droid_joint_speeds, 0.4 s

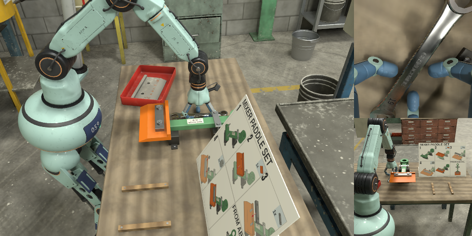R joints -10 37 99 -2 36 88, 492 94 -1, 0 1 -100, 24 -97 -1, 45, tips 0 -31 132, 26 15 132, -26 15 132. Torso joints 274. Base. Camera 683 -880 783, -22 75 -62, 97 24 -4

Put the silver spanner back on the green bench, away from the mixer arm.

[0.00, 0.00, 0.00, 0.00, 0.00, 0.00, 0.79, 0.000, 0.013, -0.007, -0.015, -0.010, -0.006, 0.013, -0.008, -0.006, 0.000, 0.000, 0.000, 0.000]
